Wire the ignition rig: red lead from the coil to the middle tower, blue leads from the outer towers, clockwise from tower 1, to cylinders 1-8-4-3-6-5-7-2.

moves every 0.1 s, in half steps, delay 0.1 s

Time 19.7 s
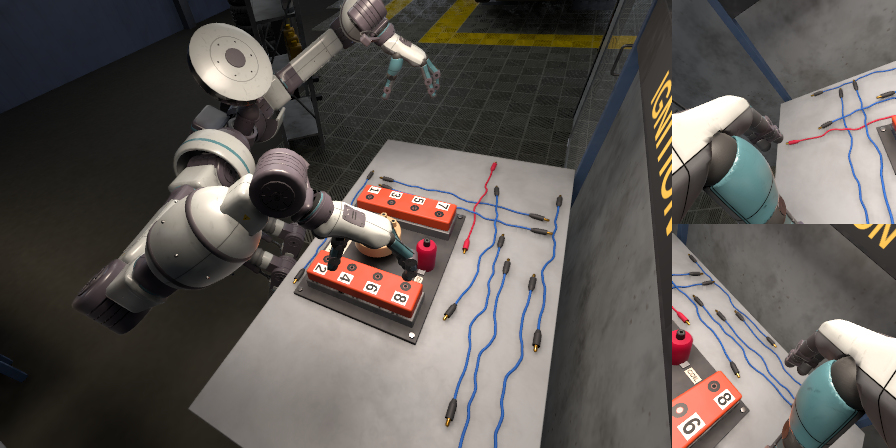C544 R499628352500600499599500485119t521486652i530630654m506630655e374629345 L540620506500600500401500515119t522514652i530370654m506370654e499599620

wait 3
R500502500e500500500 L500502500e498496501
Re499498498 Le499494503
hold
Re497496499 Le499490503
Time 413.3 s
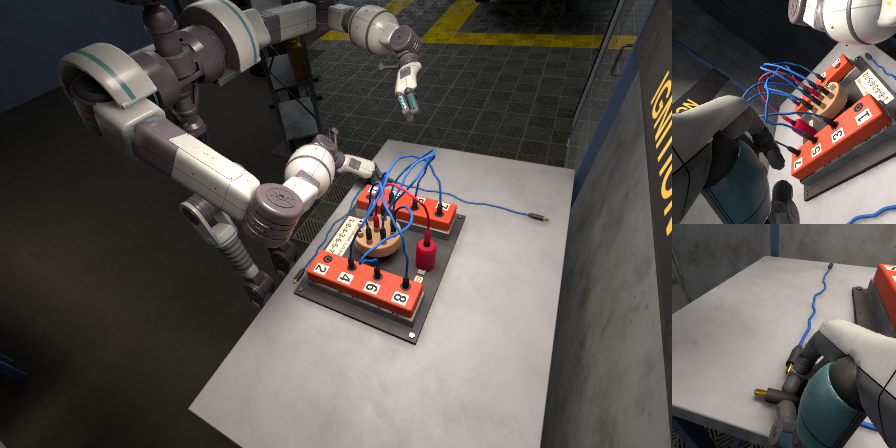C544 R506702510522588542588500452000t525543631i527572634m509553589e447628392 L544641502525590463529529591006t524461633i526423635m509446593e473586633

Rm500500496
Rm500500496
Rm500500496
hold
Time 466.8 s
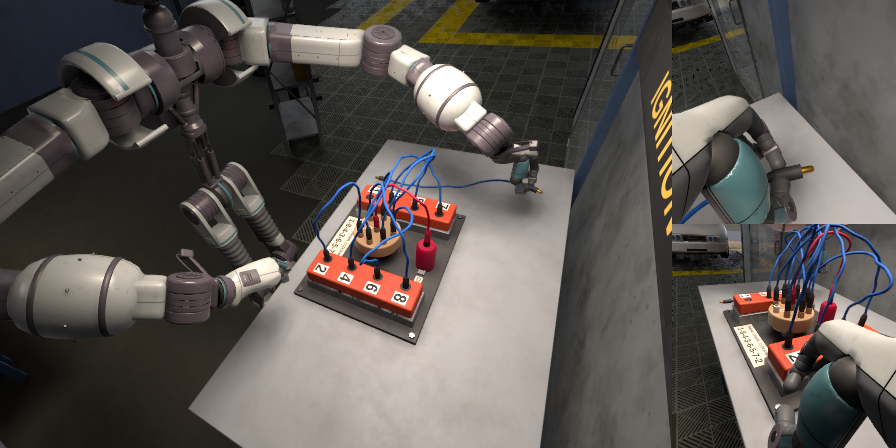C544 R435670377493589546595492531007t525539633i526577635m508555593e313580330 L615671443523593471432494427000t524456632i527427634m509444578e522594530

L441408519511520510500e507444562
L439408520511520510500m500500501e501446561
L438410521511520510500e499448558
L433418522511520510500e498452556
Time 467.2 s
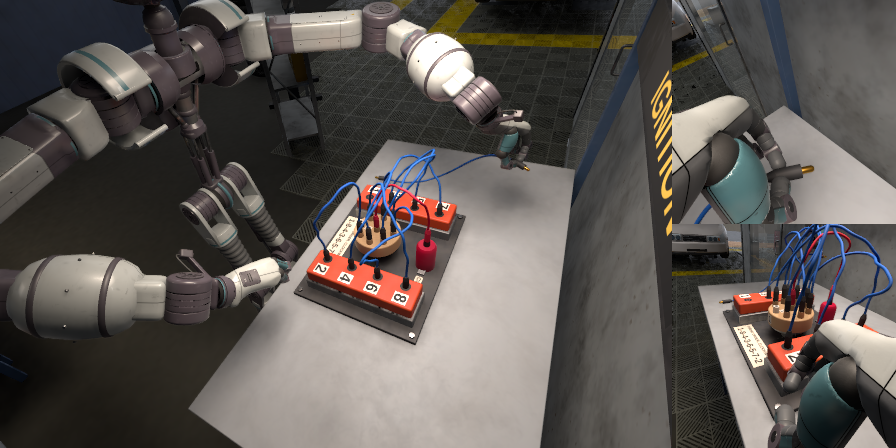C544 R435670377493589545595492531007t525539633i526577635m508555593e313580330 L603652447515596475423496436000t524456632i527427634m509444578e523582544

L429422522510520508500e495454555
L427422524510520508500e493454555
L424422526510520508500e490458551
L418430527512520507500e489462550
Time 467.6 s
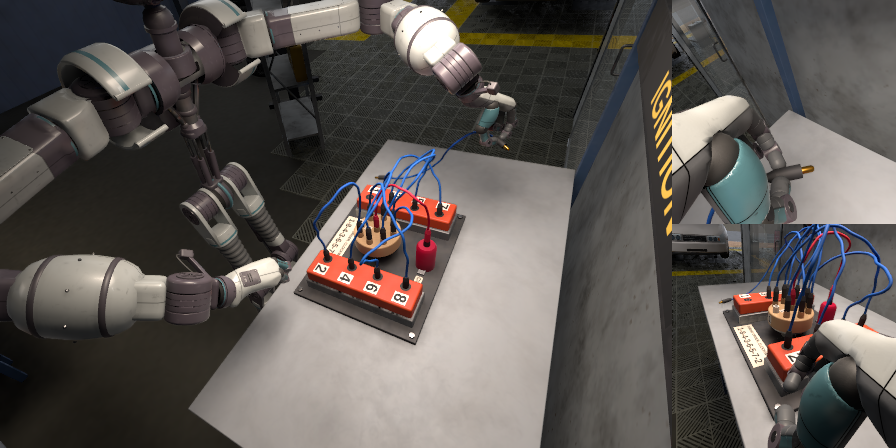C544 R435670377493589546595492531007t525539633i526577635m508555593e313580330 L588635452508598480415497447000t524456632i527427634m509444579e522572556

L413432528510520505500e488464551
L411436529510518505500e487466549
L410440530510518505500e486468548
L407440529509520503500e484468546
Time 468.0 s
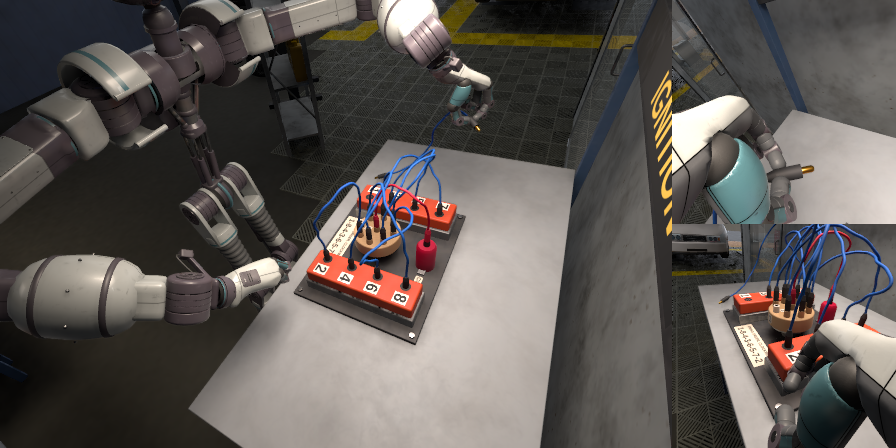C544 R435670377493589546595492531007t525539633i526577635m508555593e313580330 L570622458504599486409498459000t524456632i527427634m509444579e520565566

L404442532510520505500e483470544
L402444533510518505500e483472540
L404442532509520503500e483472537
L406442532509520503500e483472533
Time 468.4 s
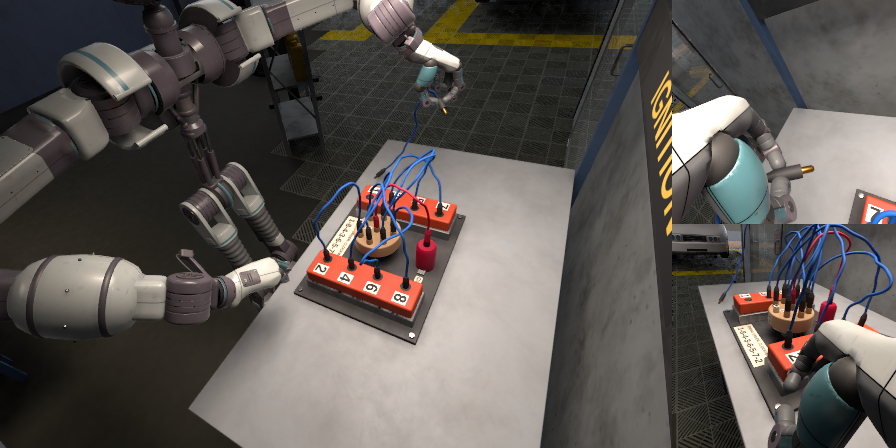C544 R435670377493589546595492531007t525539633i526577635m508555593e313580330 L551609465501600492404499472000t524456632i527427634m509444579e516559576

L415442534510520505500e483472533
L423432536509520503500e480468535
L435436542511522502500e478474543
L447440551511524502500e473480551
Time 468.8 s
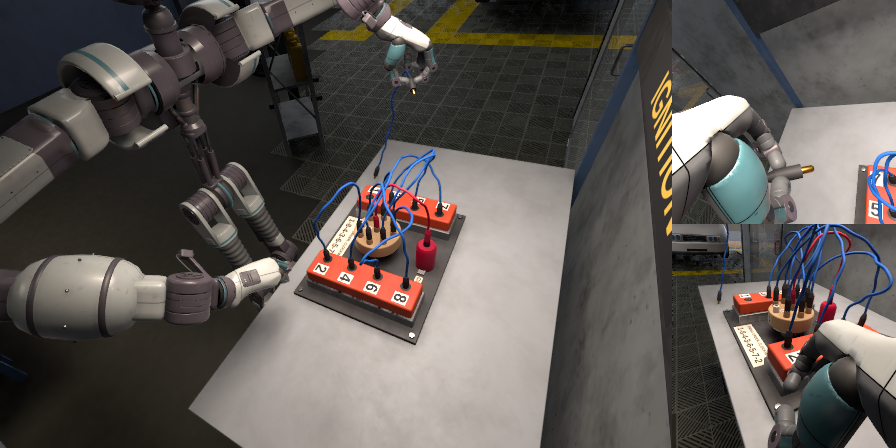C544 R435670377493589546595492531007t525539633i526577635m508555593e313580330 L533597472500600498401500486000t524456632i527427634m509444579e512553583

L462446558511526502500e468488564
L473456565508528502500e460498571
L484472567508526502500e459508572
L494490564508524502500t506476486i505523485e459516569
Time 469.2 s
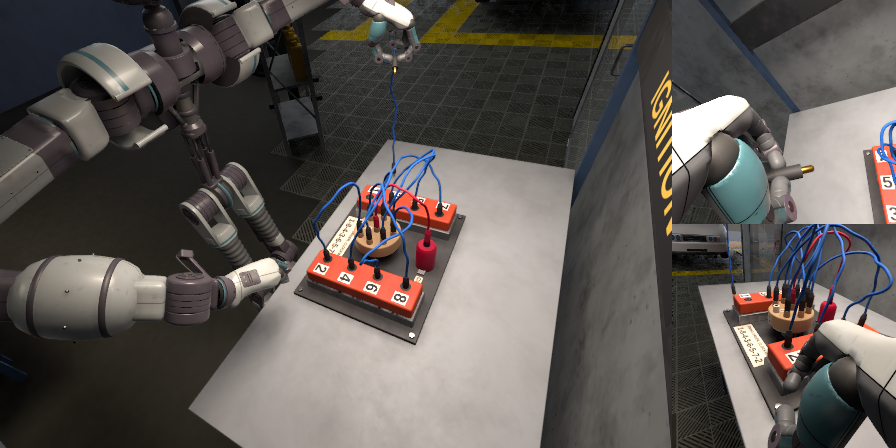C544 R435670377493589546595492531007t525539633i526577635m508555593e313580330 L526586484500600505400500505000t524456632i527427634m509444579e506550596

L500514552507522500500t506473484i505525483
L503536541506518501500
L498556523507516500500
L491566501509516499500t505475485i505524484
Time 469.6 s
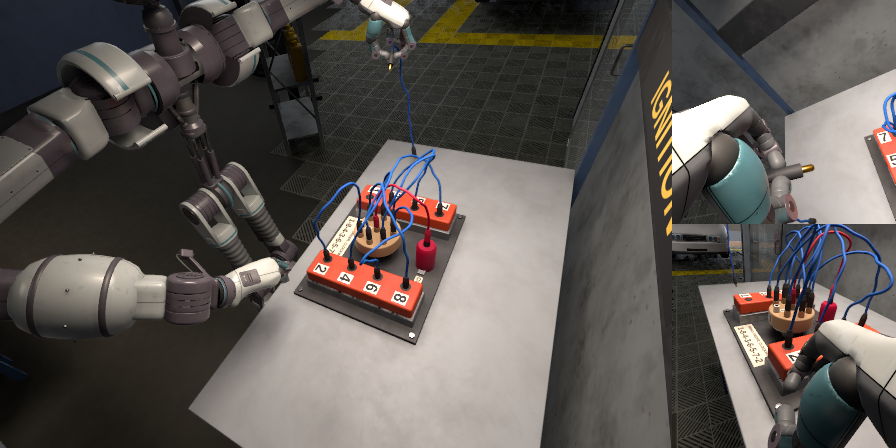C544 R435670377493589545595492531007t525539633i526577635m508555593e313580330 L526591495501600509402499519000t524455632i527427634m509444579e498555609

L481568474512520500500t504478488i504521487m500500499
L473562451513524498500t503482491i503518490m500499497
L465554435517528496500t503486493i502514492e544490436
L458548425519530497500t503489495i502511494m500499499e551484417
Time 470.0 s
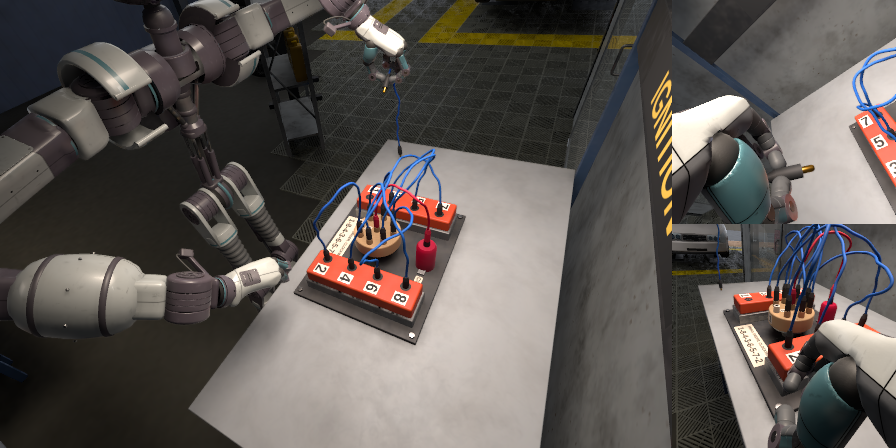C544 R435670377493589545595492531007t525539633i526577635m508555593e313580330 L522604489504598517406498534000t524456633i528427634m509444577e500559606

L457540418520532494500t503487494i502513493m500500501e554484407
L454538418520534494500t503488495i502511494e551488398
L455544420519534492500e548494395
L457540423518536491500m500501501e541494397
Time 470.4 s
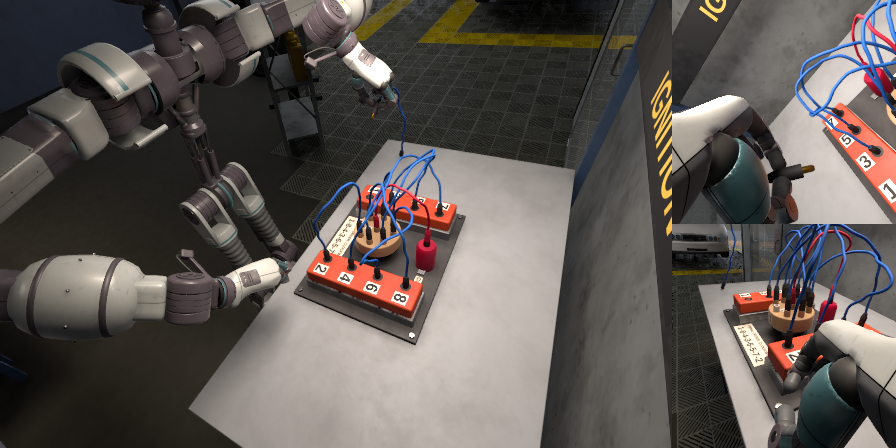C544 R435670377493589545595492531007t525539633i526577635m508555593e313580330 L512614471516594531418495557001t525456633i527427634m509443577e514555581

L458546425517536489500t503485492i503514492e536500398
L459544426516536487500t502488494i502511494e530502399
L461546430513536487500e523506404
L465548432512536485500t503485493i503514492e518510410
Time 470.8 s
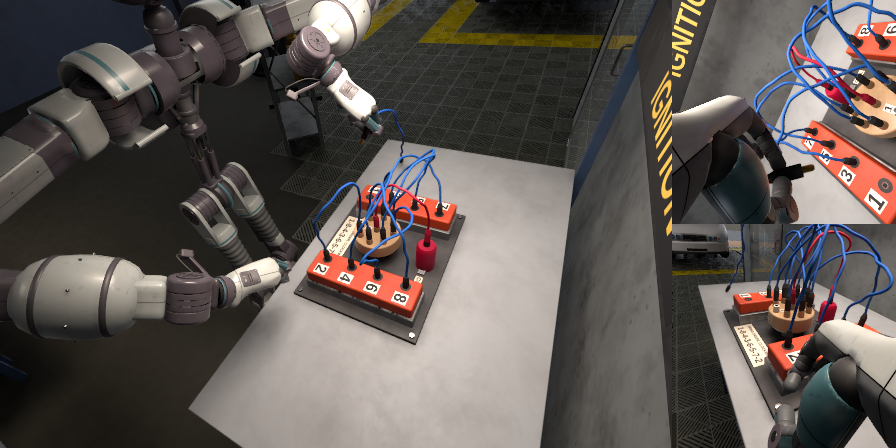C544 R435670377493589545595492531007t525539633i526577635m508555593e313580330 L505622458530588536433493574000t525457633i527427634m509444578e519555565

L466552434509536485500t503482491i503517490e514516415
L469550437506536484500t504479489i504519488e511516421
L471552440505536482500t504476487i501522486e510520427
L474552441504536481500t506474484i500523484e506522432
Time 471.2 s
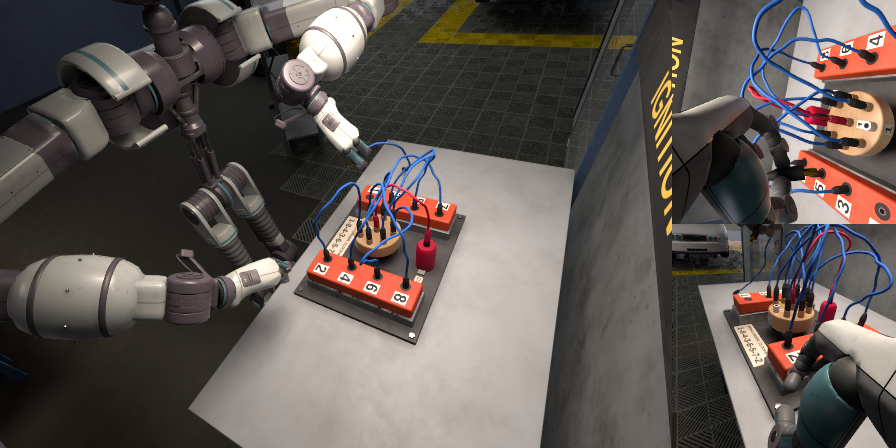C544 R435670377493589545595492531007t525539633i526577635m508555593e313580330 L499632444549581532453494588000t524456633i531428634m509444578e522557546

L477546446501536480500t506473483i504525483e502520441
L479544454501534480500e501518454
L484544465501534480500e501522468
L493534471497534478500e500516486
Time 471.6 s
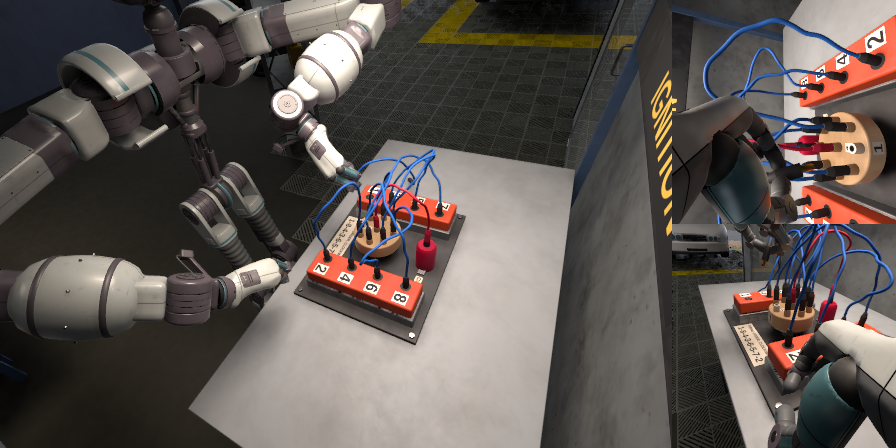C544 R434670377493589546595492531007t525539633i526577635m508555593e313580330 L495641433566572519476496597000t524456632i527428634m509444578e523562532

L498534482495534477500e502516499
L502530489495532477500
L505526492492532477500
L506524494490532478500t505475485i505523484
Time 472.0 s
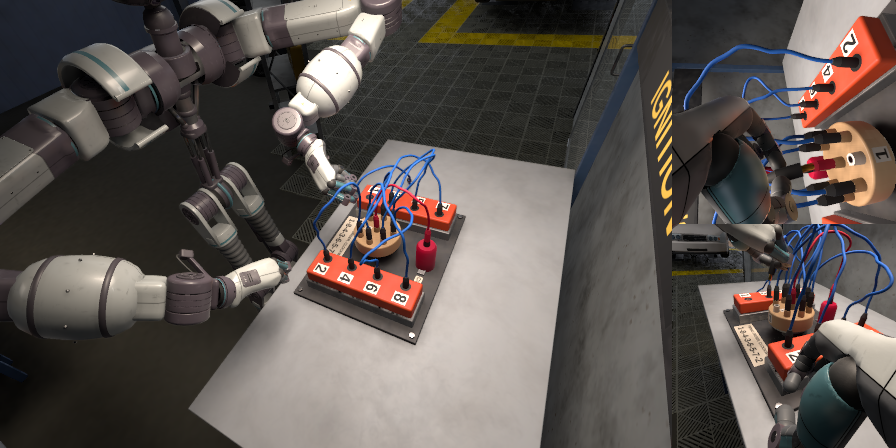C544 R435670377493589545595492531007t525539633i526577635m508555593e313580330 L495647428580560500499501600000t524456632i527428634m509444578e524565530

L505528497490530478500t505478488i504520487
L507526496489530479500t505477487i505521486e500548552
L508526495487530480500t505474485i505524484e497568573
L509526496487530480500t505473484i506525483e493576581
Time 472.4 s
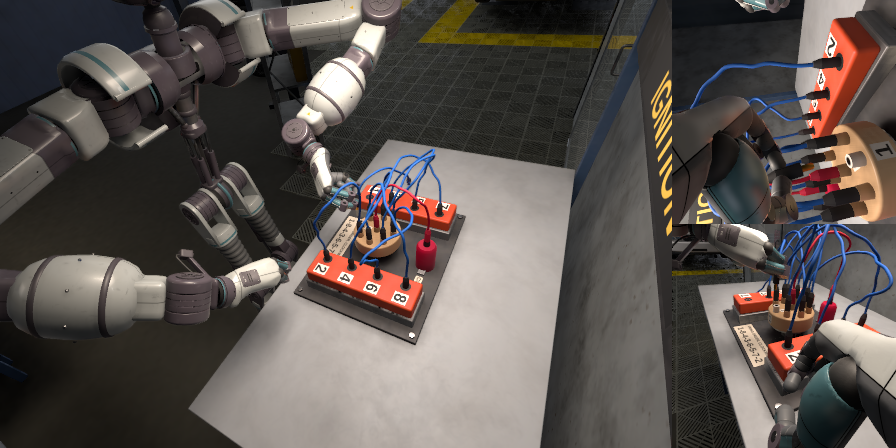C544 R435670377493589545595492531007t525539633i526577635m508555593e313580330 L496652425586546478521507597000t525456632i527428634m509444578e524572537

L509524496488526482500e490570576
L506520498490520488500e487564568
L506512498493514493500e487544549
hold
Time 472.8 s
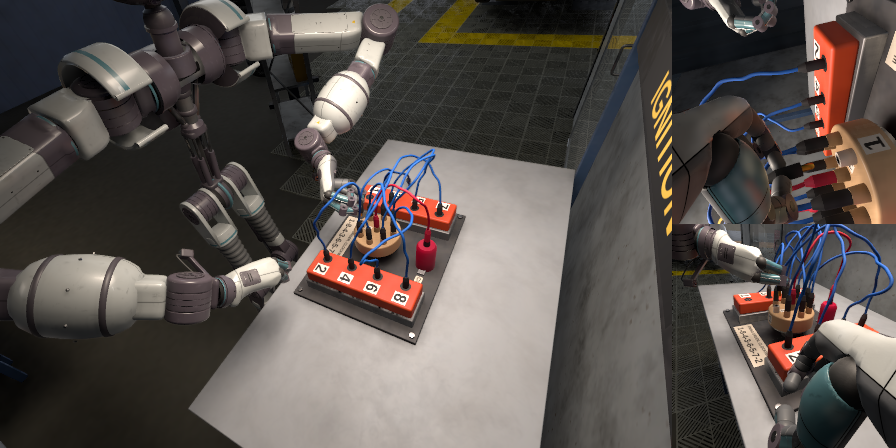C544 R435670377493589545595492531007t525539633i526577635m508555593e313580330 L498656424585534461538512592000t525456632i527428634m509444578e522586552

L502500499499502498500
hold
hold
hold
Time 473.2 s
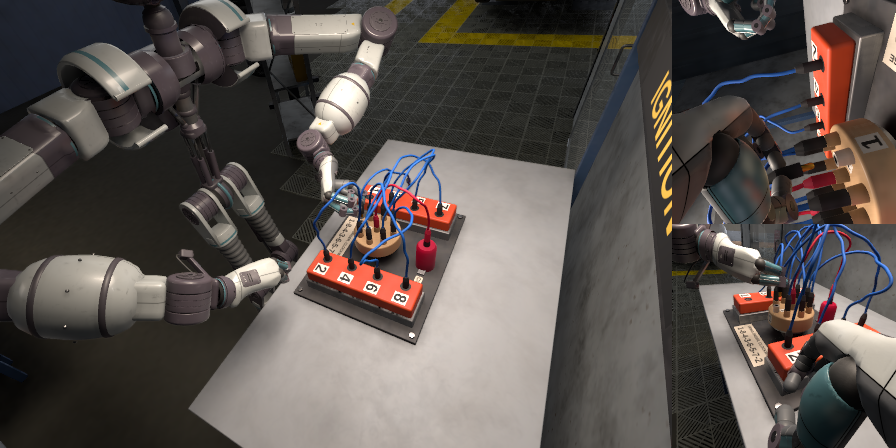C544 R435670377493589546595492531007t525539633i526577635m508555593e313580330 L498656423585533459540512591000t525456632i527428634m509444578e521589555

hold
L502498499
hold
hold
L500502500
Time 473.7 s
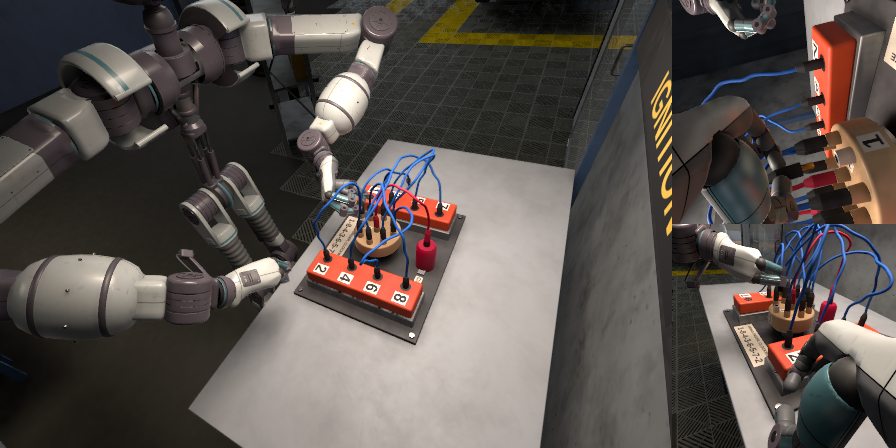C544 R435670377493589545595492531007t525539633i526577635m508555593e313580330 L498656423585533459540512591000t525456632i527428634m509444578e521588555

L497508502502500499500
L494514506504500499500
L493520507506500501500
L494522506506500501500
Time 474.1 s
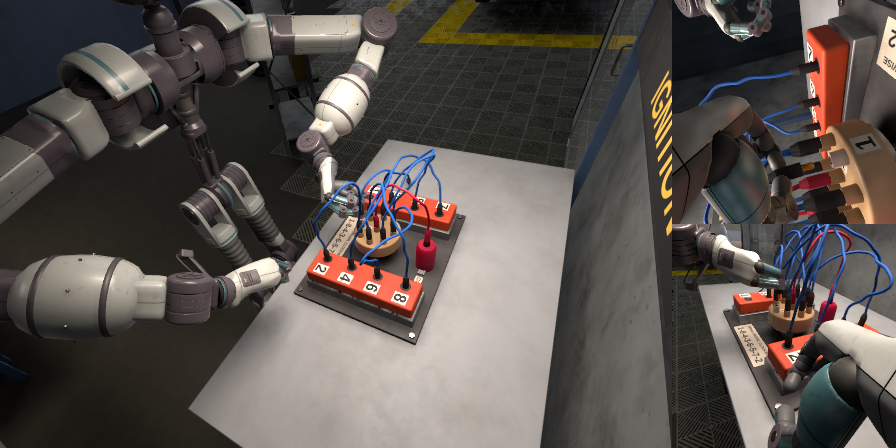C544 R435670377493589545595492531007t525539633i526577635m508555593e313580330 L497658424585534459540510591000t525456632i527428634m509444578e521589555

L497524502
L498522501e500508493
L500518500
L500510500t504475485i505524483
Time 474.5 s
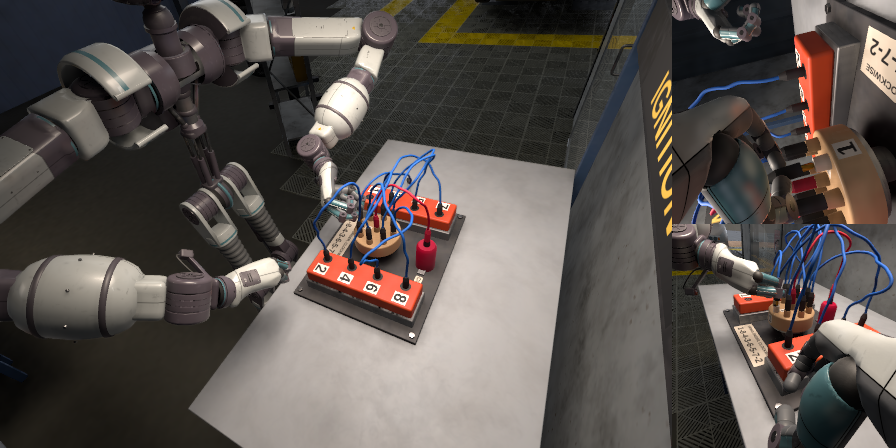C544 R435670377493589545595492531007t525539633i526577635m508555593e313580330 L496662425585535460540508591000t525456632i527428634m509444578e521591554

Lt504478488i505521486m500499499
L500504500t503482491i504518489
Lt503480490i504519487
Lt504477488i505522485m500500501
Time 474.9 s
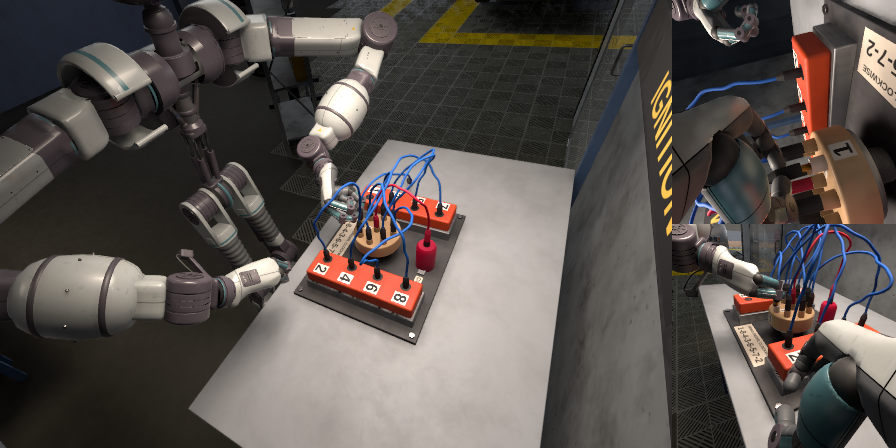C544 R434670377493589545595492531007t525539633i526577635m508555593e313580330 L496663425585535460540509591000t525456632i527428634m509443577e521592553

Lt505473485i506525482
L501506502
L501508502498500501500
L502512503496500501500
L502514503494500502500
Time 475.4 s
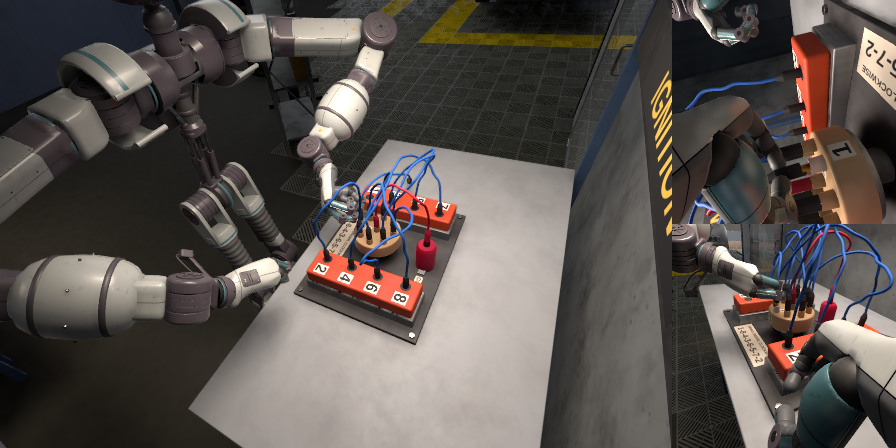C544 R434670377493589545595492531007t525539633i526577635m508555593e313580330 L496664425585535460540509591000t524456632i527428634m509444578e521592554

L502516503
L504514502497500502500
L504518502
L502522503
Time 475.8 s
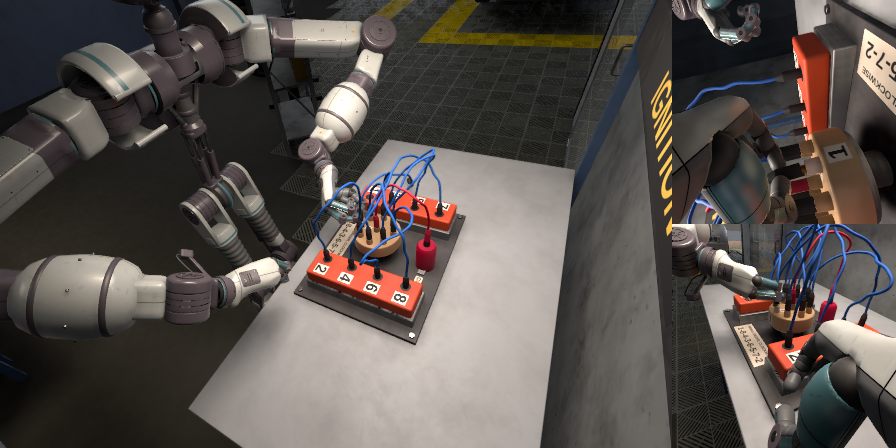C544 R434670377493589545595492531007t525539633i526577635m508555593e313580330 L496665425584535459539513591000t524455632i527427634m509444578e520595556

L502524503t505473483i506525483
L504526502
L505528504
L505528504e499510496
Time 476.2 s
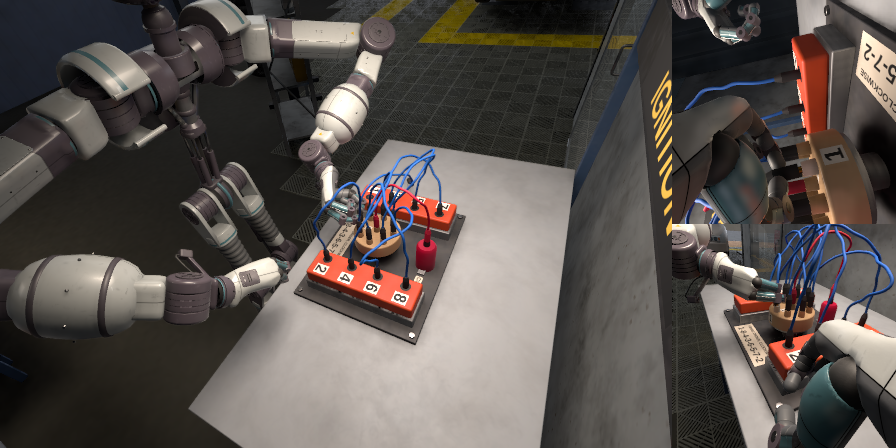C544 R434670377493589546595492531007t525539633i526577635m508555593e313580330 L496666425584535458539514591000t521454631i527427634m509444578e520596556

L505524504e501506497
Le500506500
hold
hold
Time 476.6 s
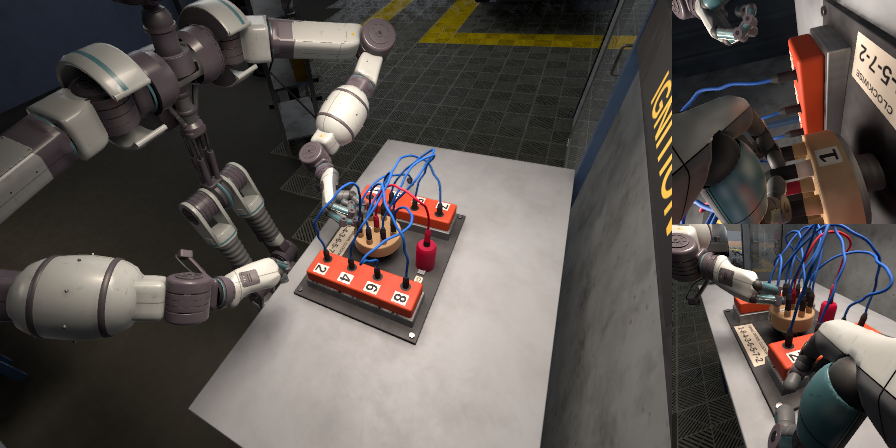C544 R434670377493589546595492531007t525539633i526577635m508555593e313580330 L496667425584535458539514591000t519454631i527426634m509444578e520597555

L505508504
L503498505
L505496504
hold
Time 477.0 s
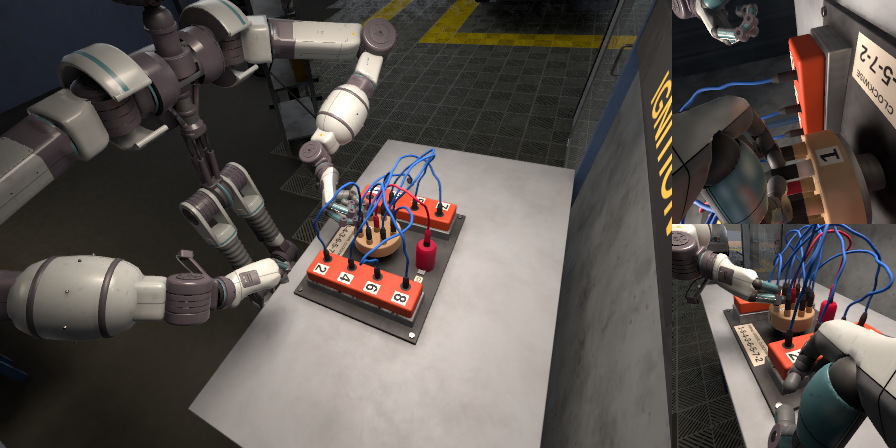C544 R434670377493589546595492531007t525539633i526577635m508555593e313580330 L496667425584536459539513591000t521454631i527426634m509444578e520597556

hold
hold
L501500502500500500500
hold
hold
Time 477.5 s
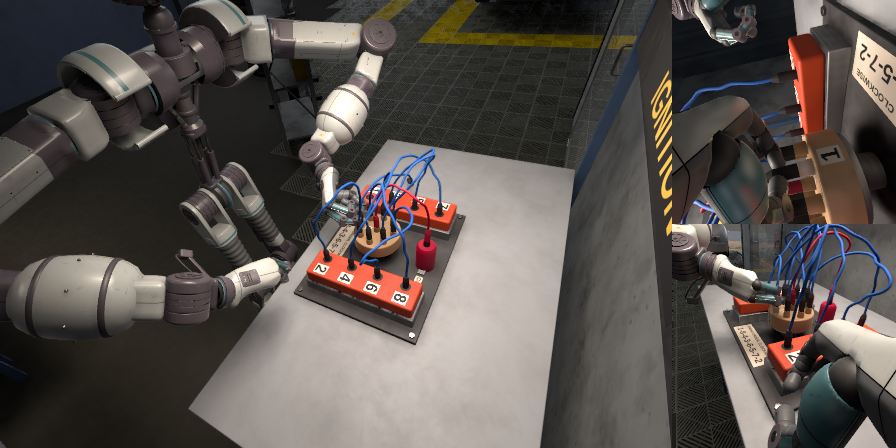C544 R435670377493589545595492531007t525539633i526577635m508555593e313580330 L496667425584535459539513591000t521454632i527426634m509444578e520596556

hold
L500500500
hold
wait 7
Lt503485492i503516492
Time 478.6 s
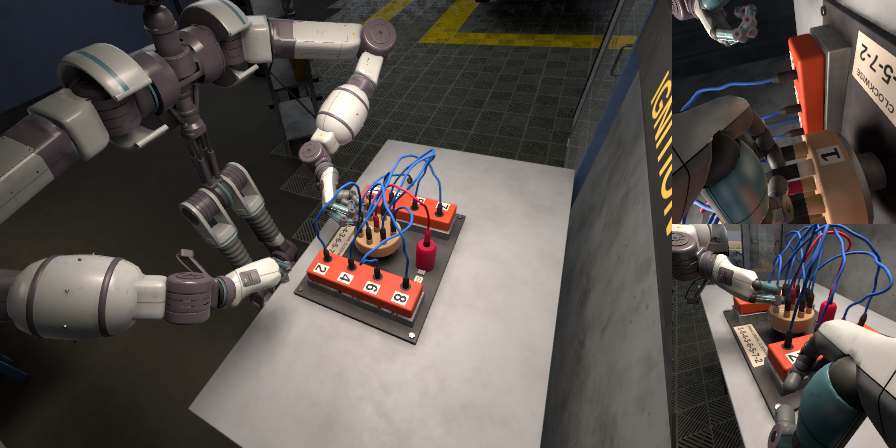C544 R435670377493589545595492531007t525539633i526577635m508555593e313580330 L496667425584535459539513591000t521454632i527426634m509444578e520596555

L502500503t500499499i500502499
Lt500501500i500500501
L505500504i500499500
Lt500501500
Lt500501500i500500499
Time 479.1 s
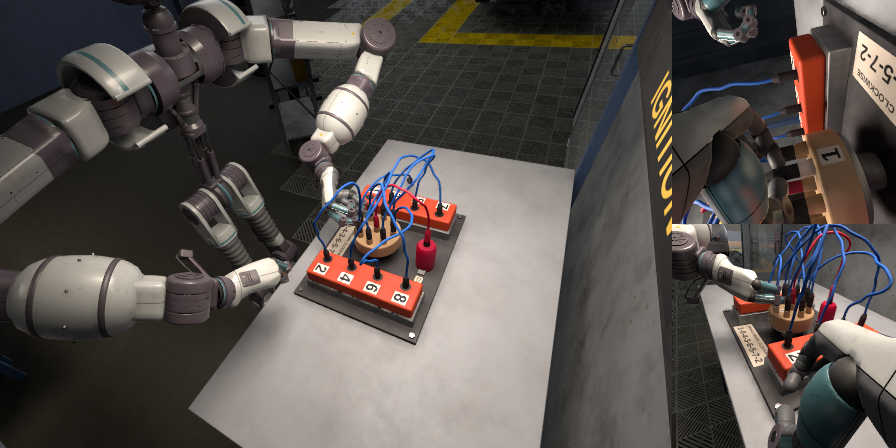C544 R434670377493589545595492531007t525539633i526577635m508555593e313580330 L496667425584535458540513591002t521456632i527424635m509444578e520596556

Lt500503500i500499499
hold
hold
L501502502
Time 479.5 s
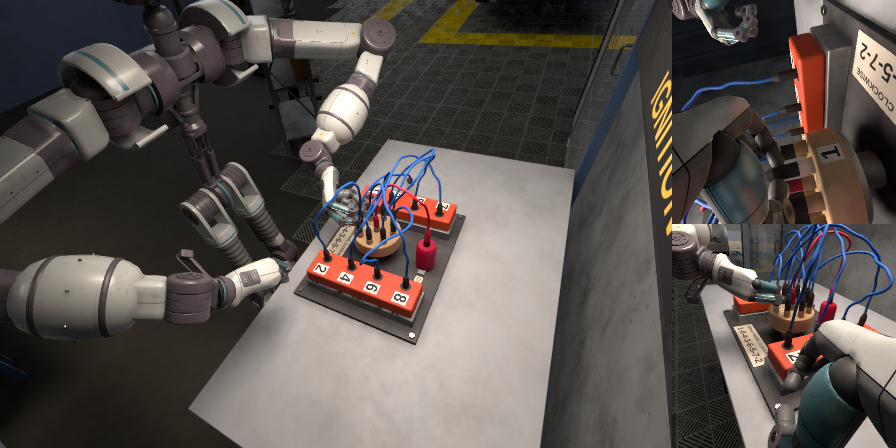C544 R435670377493589545595492531007t525539633i526577635m508555593e313580330 L497667425584535458540513591005t521458632i527422634m509444578e520596556

L497500502
L488496508
L477492512i500502499
L470488517502500503500
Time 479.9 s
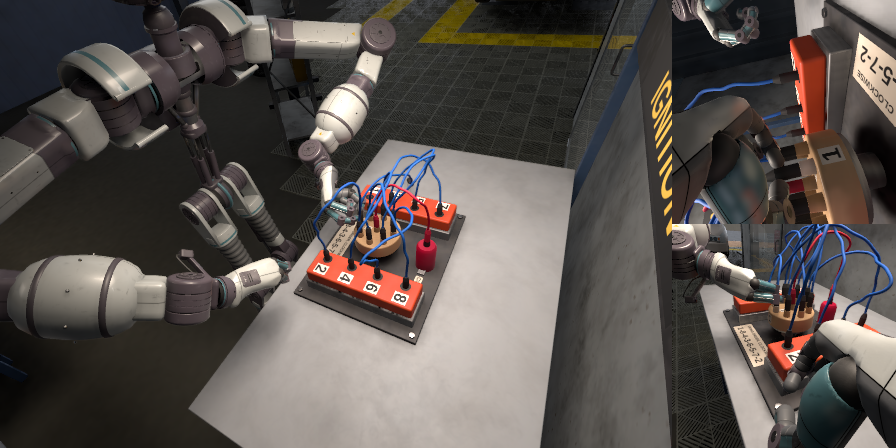C544 R435670377493589546595492531007t525539633i526577635m508555593e313580330 L495666426584535459539513591006t521459632i526421635m509444578e520597557

L476484518508500509500m500500501e505476504
L488480515515500516500t502501501i500500501m500501506e509448503
L497480514521498525500m500502509e509432503
L502480513524496530500t503502501m500502509e508422505
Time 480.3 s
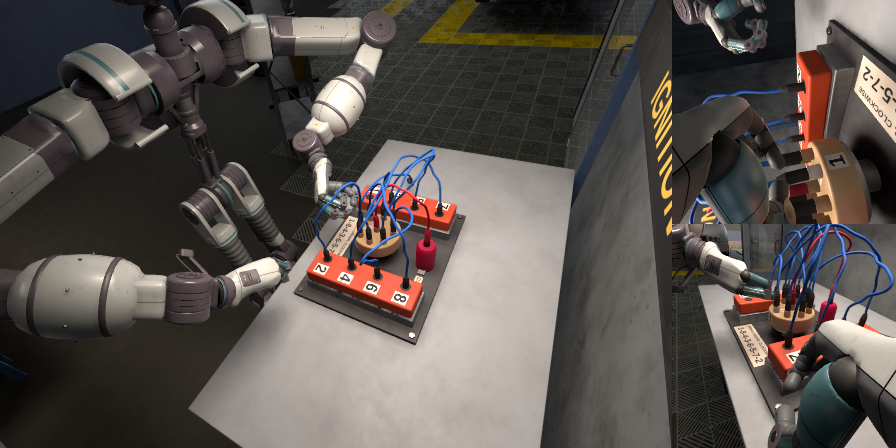C544 R435670377493589545595492531007t525539633i526577635m508555593e313580330 L491663430581545461539509592005t522459632i526423634m509444582e521592558

L504480514527496530500m500501508e507416500
L506480513528496532500m500500506e505410497
L506482513526494533500e505410492
L507480510525492534500e500406488
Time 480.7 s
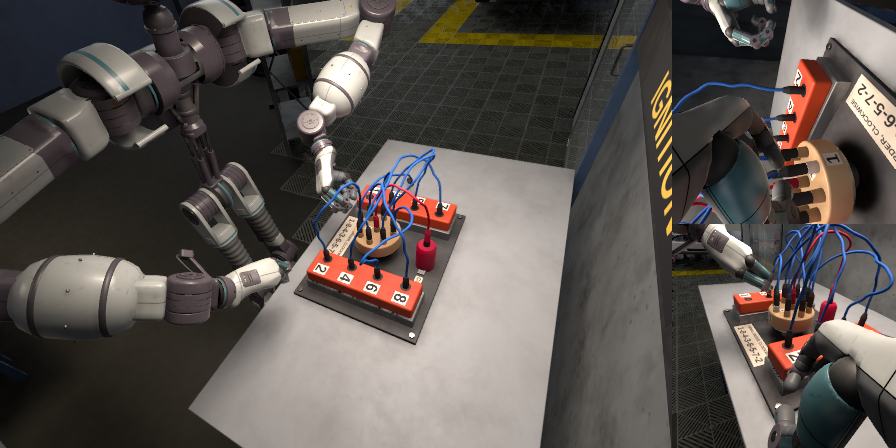C544 R435670377493589546595492531007t525539633i526577635m508555593e313580330 L491660433569567474535500594006t524461633i526423635m509446591e522576558

L507482510526492533500
L507480510526492533500
L508484512525490534500
L508484512523488532500e490428485
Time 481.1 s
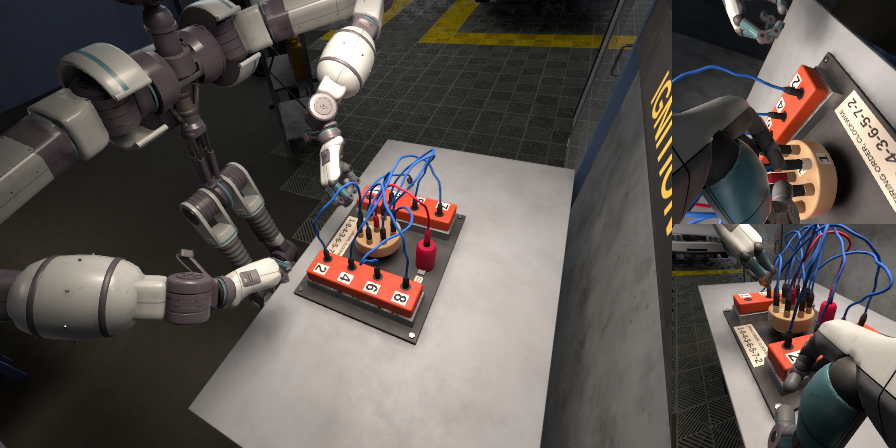C544 R435670377493589546595492531007t525539633i526577635m508555593e313580330 L492658437553584491531491595006t524461633i526423635m509446592e521557556

L510484512523488532500e492452495
L510486512523490532500e495474503
L515488516521492532500e496490512
L516492521517498527500e497504521
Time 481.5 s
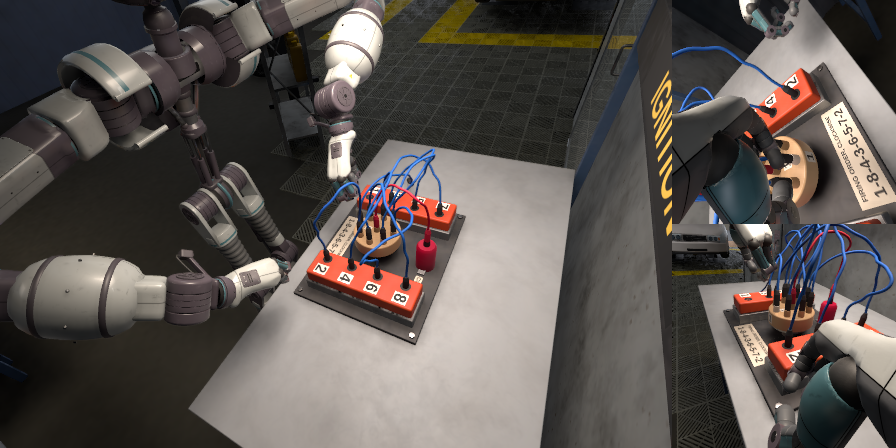C544 R434670377493589546595492531007t525539633i526577635m508555593e313580330 L493655440533594509527482595006t524461633i526423635m509446592e520547555

L519500526515504523500e499514527
L522506531512510518500
L527510535508514516500
L531514540503522512500
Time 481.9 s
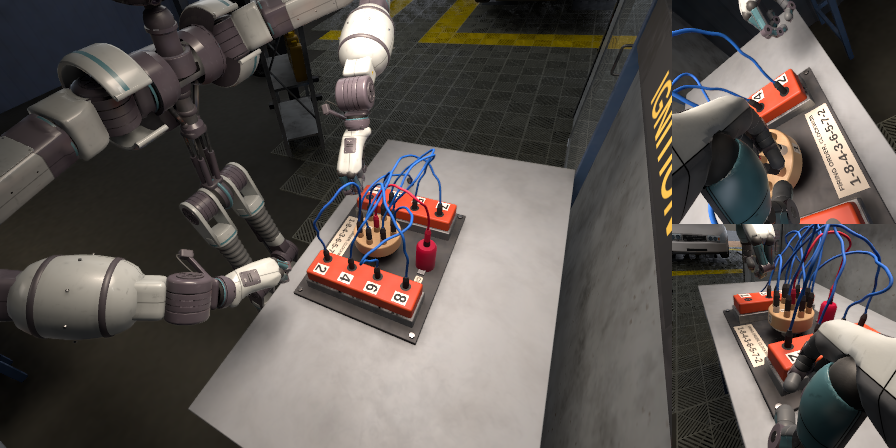C544 R435670377493589545595492531007t525539633i526577635m508555593e313580330 L496655446519597517534478591006t524461633i526423635m509446592e519548560

L537518545501528509500
L540524550499534506500
L541526552497538507500e491540549
L544528553496540505500e491540544
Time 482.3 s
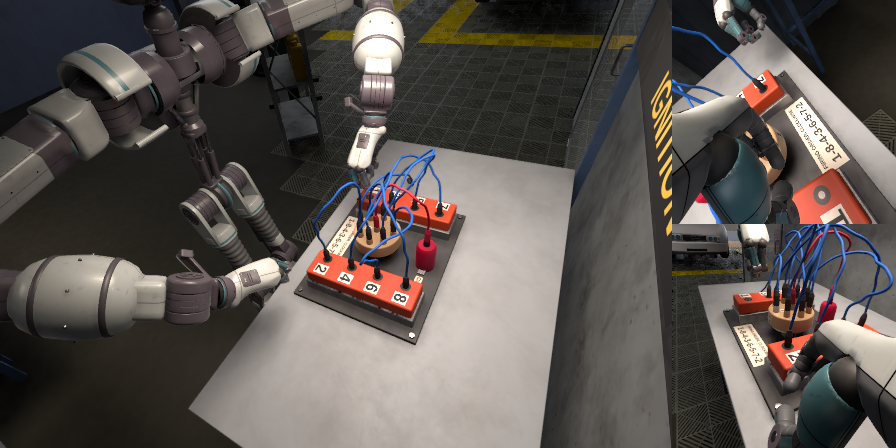C544 R435670377493589545595492531007t525539633i526577635m508555593e313580330 L504659456516598513554481582006t524461633i526423635m509446592e518555570

L544526550496540505500e492540539
L543530551496540505500e492540532
L543526551496540505500e493534526
L544524553499540506500e495528518
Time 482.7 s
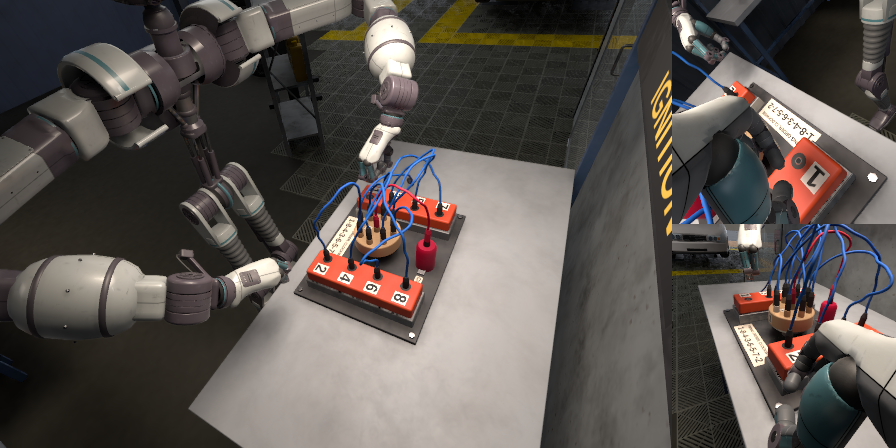C544 R435670377493589545595492531007t525539633i526577635m508555593e313580330 L513665466514599504576486564006t524461633i526423635m509446592e516564579

L543530551500540507500e500528507
L546528549499540506500e502524499
L548530548501540504500e505522492
L550532544502540506500e507520481
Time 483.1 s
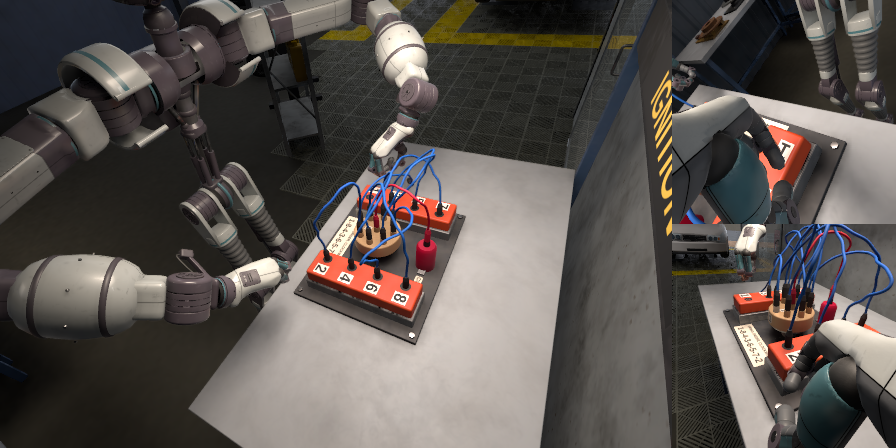C544 R435670377493589545595492531007t525539633i526577635m508555593e313580330 L522670476510600499591492540006t524461633i526423635m509446592e515570582

L552534540503538508500e511520469
L556536535504538507500e514518460
L554544532506538506500e518522450
L553548527506536506500e517524446
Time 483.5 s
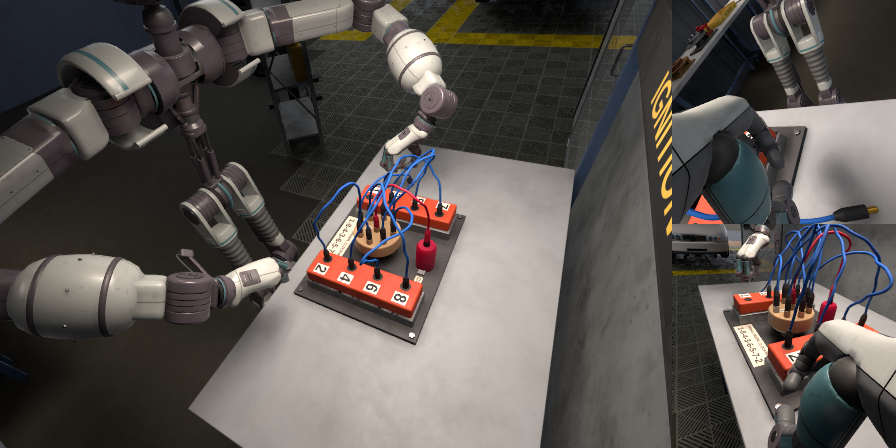C544 R435670377493589545595492531007t525539633i526577635m508555593e313580330 L532677485503600497599497513006t524461633i526423635m509446592e517574577

L546548520505530504500e516524447
L534548512506520501500
L520540506504512499500
hold
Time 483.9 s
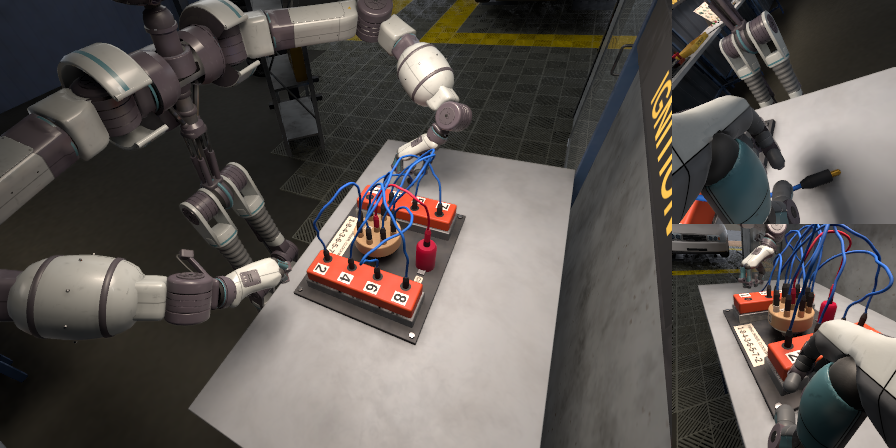C544 R435670377493589545595492531007t525539633i526577635m508555593e313580330 L540687489499600499600501495006t524461633i526423635m509446592e519580568

L502504499
hold
hold
hold
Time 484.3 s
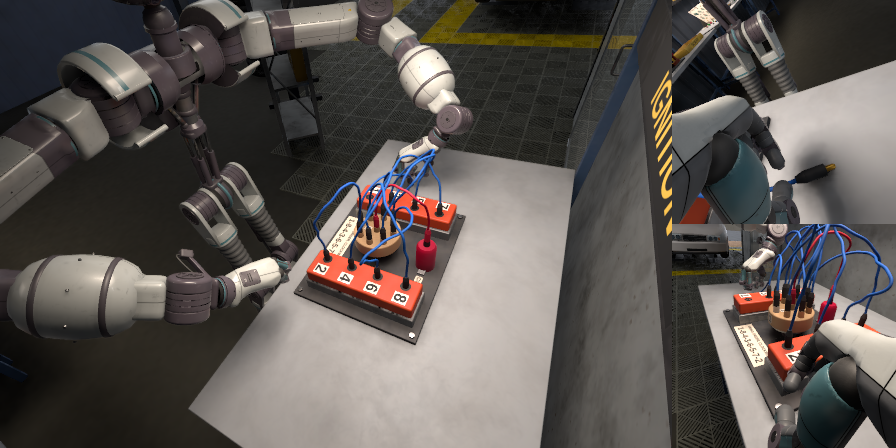C544 R435670377493589545595492531007t525539633i526577635m508555593e313580330 L541689489499600500600501493006t524461633i526423635m509446592e520581566

L500510512502502499500
L498522523504502499500
L495532529
L496532527503500498500
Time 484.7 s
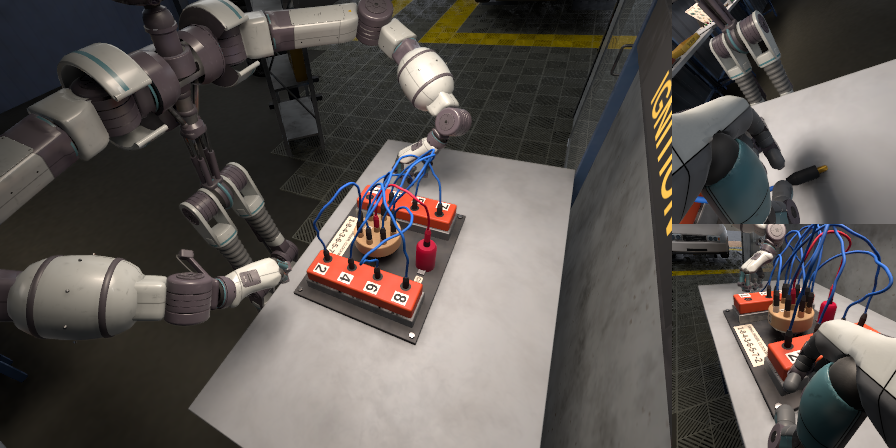C544 R435670377493589546595492531007t525539633i526577635m508555593e313580330 L541692492500600502600500492006t524461633i526423635m509446592e520582566

L498530516e499506498
L498528504502502499500e502506489
L499522496
L498518494
